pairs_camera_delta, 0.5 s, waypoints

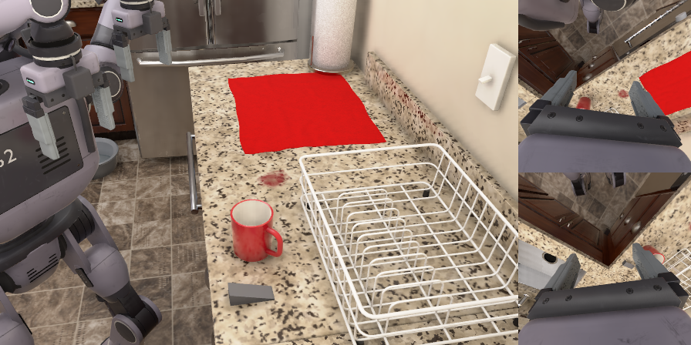R -278 -59 723, 1 81 59, 58 -48 65, 94. L -231 -219 962, 0 81 59, 58 -48 66, 94. Camera 678, 0 -81 -59

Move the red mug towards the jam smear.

R: position x=+0 y=+46 z=+34 | L: position x=+0 y=+46 z=+33
